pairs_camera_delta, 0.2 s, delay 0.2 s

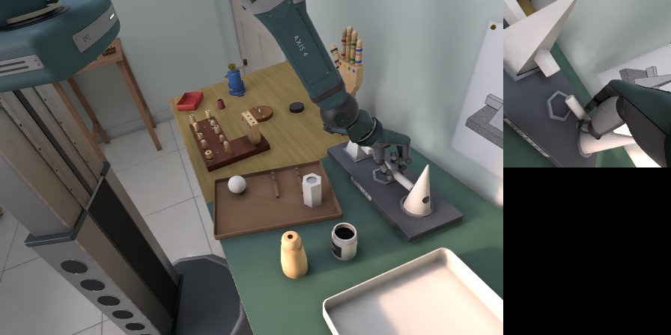R 343 14 730, 32 86 39, 91 -39 12, 4, tips 15 33 124, 16 60 125, 6 45 64. Camera 602, -17 -74 -65

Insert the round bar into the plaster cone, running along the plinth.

position x=+1 y=+2 z=-3 rotation rx=-0.3 ry=+0.0 rz=+0.0 grip=-4 thumb thumb_x=+1 thumb_y=+10 thumb_z=-3 index index_x=+1 index_y=-9 index_z=-3 middle middle_x=+0 middle_y=+0 middle_z=+0
